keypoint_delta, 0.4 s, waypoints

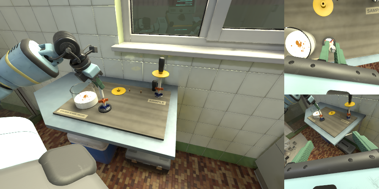R 230 144 90, -53 39 75, 80 -5 60, 110. L -193 281 471, 24 92 32, 81 -1 -58, 15. Base. Camera 432, 0 58 82, 100 0 0

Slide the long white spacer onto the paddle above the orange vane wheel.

R500500500 L501514499496499504504499499 B500500500
